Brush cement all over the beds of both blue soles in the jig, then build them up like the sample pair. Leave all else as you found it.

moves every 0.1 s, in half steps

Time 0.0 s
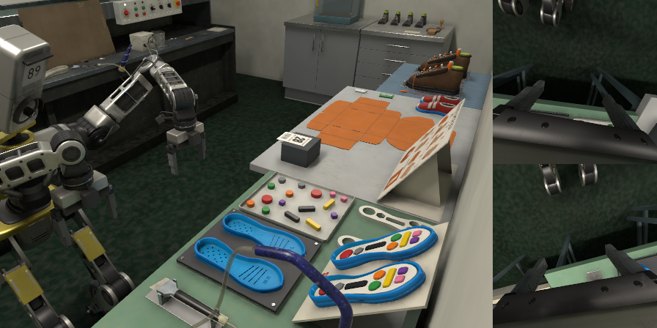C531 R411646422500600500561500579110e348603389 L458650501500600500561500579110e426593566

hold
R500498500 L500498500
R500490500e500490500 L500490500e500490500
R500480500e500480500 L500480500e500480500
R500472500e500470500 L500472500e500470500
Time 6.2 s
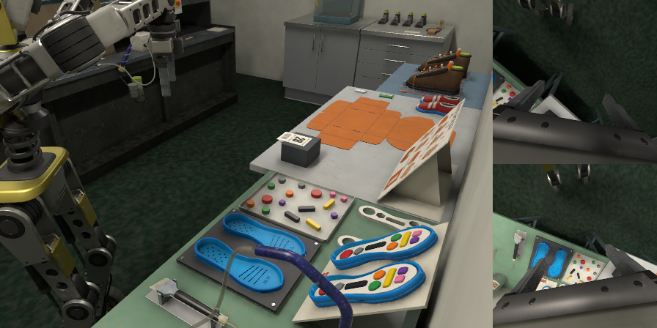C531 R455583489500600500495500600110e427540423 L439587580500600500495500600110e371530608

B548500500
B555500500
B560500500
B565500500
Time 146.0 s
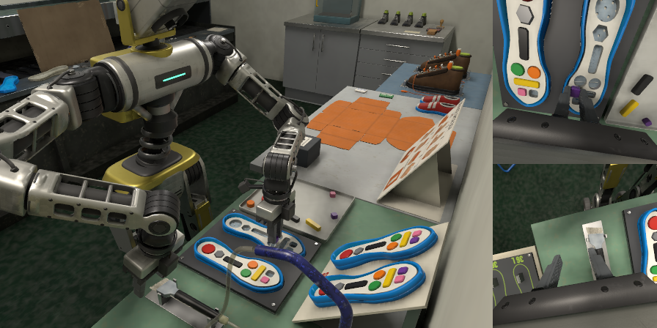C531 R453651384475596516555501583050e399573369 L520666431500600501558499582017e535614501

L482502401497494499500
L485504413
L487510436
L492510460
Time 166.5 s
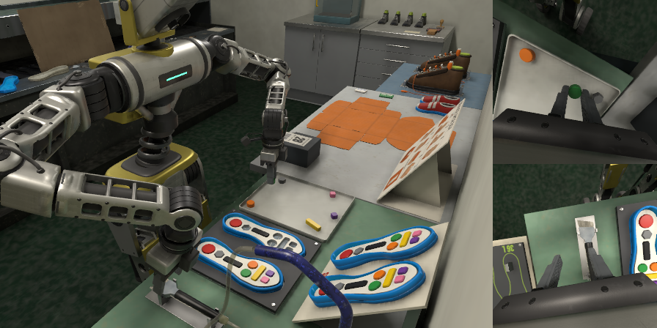C531 R461651385474596514549500587050e409573366 L524667505501600500533500595024e532601575

L501488403500492500500
L501498399500492500500e525554398
L501500399498494501500e520540396
L500500397498494501500
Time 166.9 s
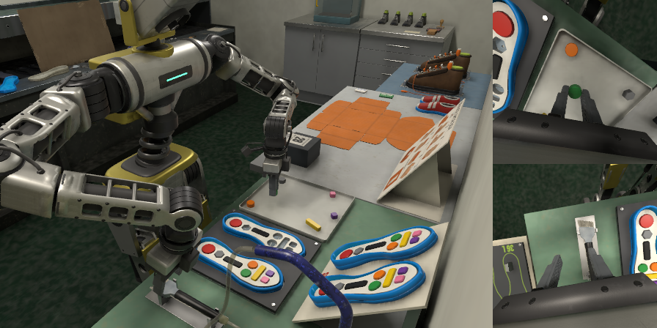C531 R462651385474596514549500587050e409573366 L524666484500600500528500596024e537613555

L500500397500494500500
L501502399499494498500
L501500399499494498500
L499500400498494501500
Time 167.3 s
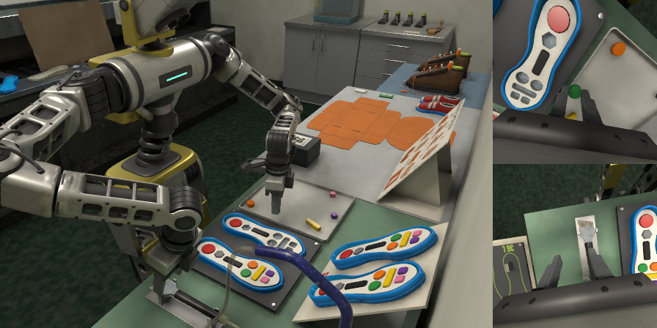C531 R462651385474596514549500587050e409573366 L524666462500600501523499597024e537618532

L501502403500492500500
L501510421
L500512446
L500508473
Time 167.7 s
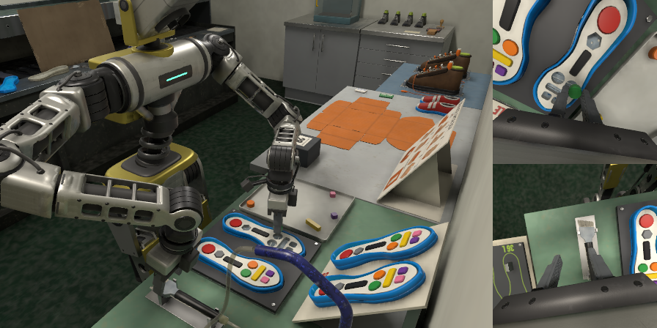C531 R461651385474596514549500587050e409573366 L524668445500600501520499598024e534619516

hold
hold
hold
L500512500498500501500
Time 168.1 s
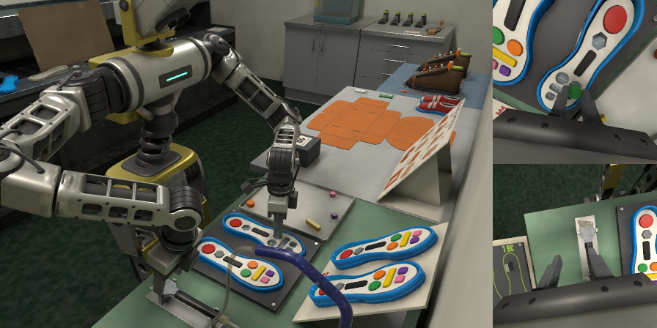C531 R462651385474596514549500587050e409573366 L524668444500600500520500598024e533619515

L500520500
L500522500498500501500
L500518500
hold
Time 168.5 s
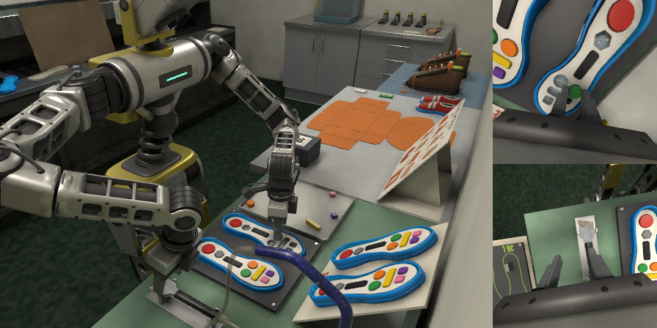C531 R461651385474596514549500587050e409573366 L524672444500600499520501598025e532620516

L498504501500500500510
L500500500500500500507
hold
hold
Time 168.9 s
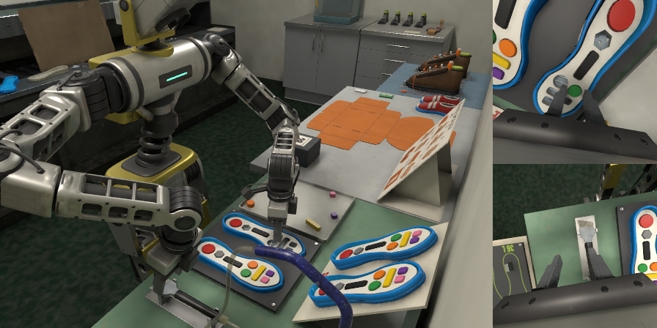C531 R461651385474596514549500587050e409573366 L524673444500600499520501598032e532620516

L500496500
L500482500
L498468505
L487470531500504500500e515490526
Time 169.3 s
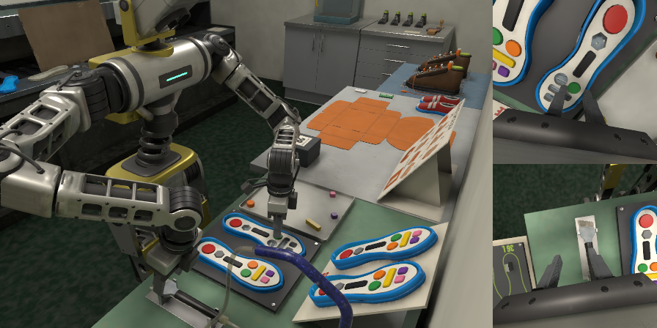C531 R461651385474596514549500587050e409573366 L523668445500600499520501598032e533619516

L473480563500510500506
L466490584500514500500
L461498591500518500500
L460502594500520500500
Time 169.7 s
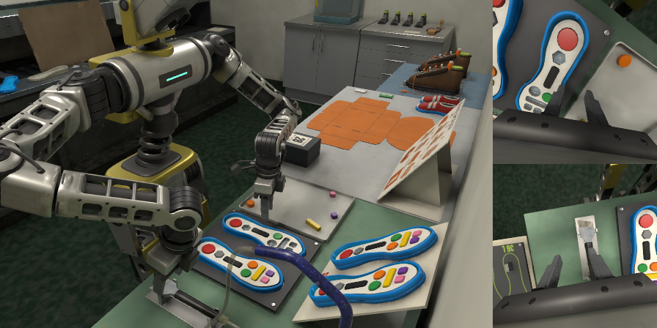C531 R462651385474596514549500587050e409573366 L516666463500600499531501595038e535619530

L460502594503518501500
L461502591503520501500
L464506585500520500500
L471514568500512500500
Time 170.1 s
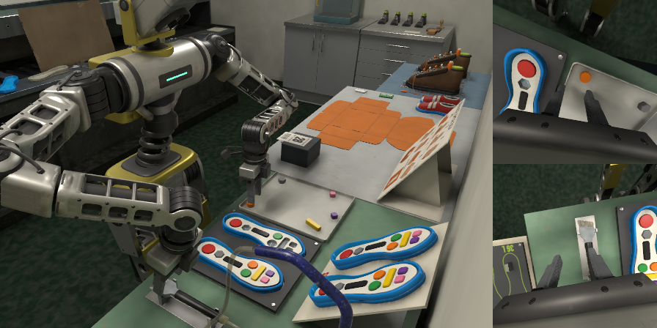C531 R461651385474596514549500587050e409573366 L508667482500600498544501590038e535618548

L481518547
L489512523
hold
L500500500
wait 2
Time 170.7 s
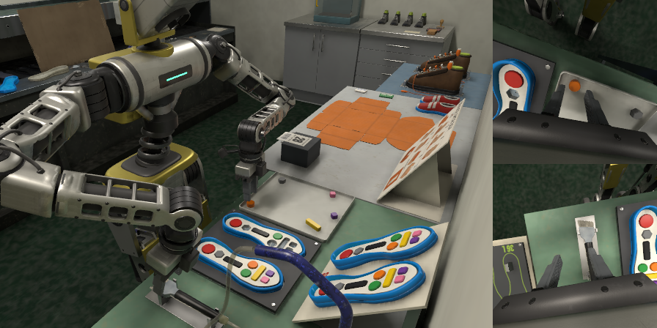C531 R461651385474596514549500587050e409573366 L506669486500600499544501590038e533618554

hold
L502518499502502499500
L502534499
L500536500
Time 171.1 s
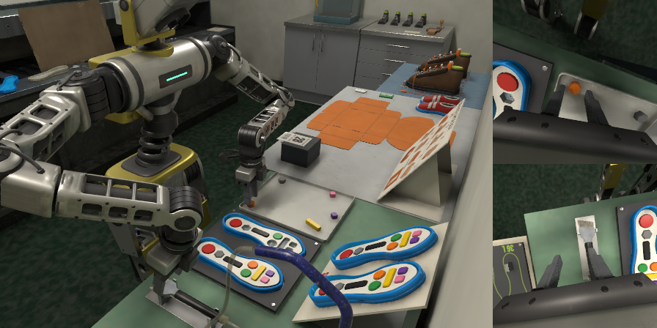C531 R462651385474596514549500587050e409573366 L506674486500600500545500589038e532619553

L500528500e500502500
L500516500e502498499
hold
hold
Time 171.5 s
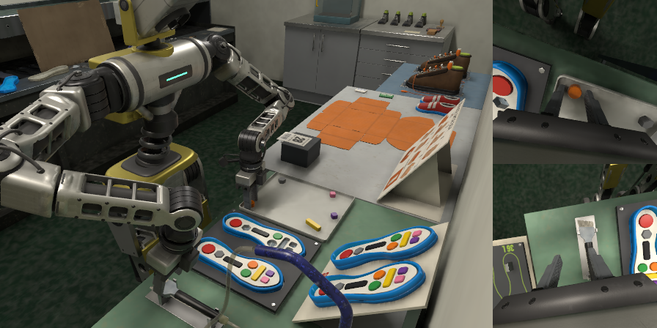C531 R461651385474596514549500587050e409573366 L506677486500600500545500589038e532619553

hold
L500500500501500502482
hold
L500500500500500500500
hold
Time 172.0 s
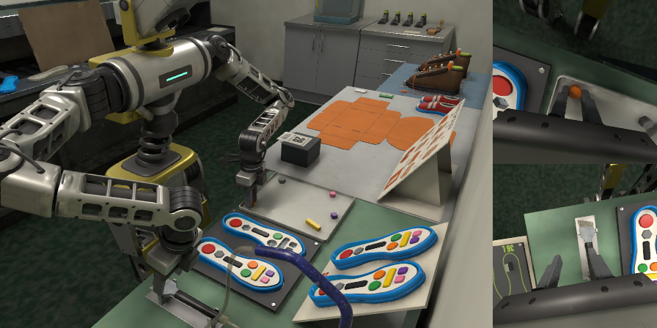C531 R461651385474596514549500587050e409573366 L506677486500600500545500589024e532619553

L498488501
L500468500500500500494
L504456487500498500500
L509454464500496500500
